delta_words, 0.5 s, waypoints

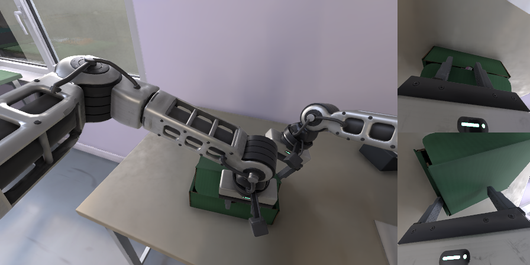R 181 414 358, -40 91 10, -89 -41 21, 104. L 105 430 251, 4 99 16, -97 0 23, 51. Base. Camera 525, 0 62 79, 100 0 0

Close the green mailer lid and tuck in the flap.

R right 1 down 11 near 1 tipleft 1 open 1 L right 5 up 10 away 22 tipnear 4 tipleft 1 B500500500
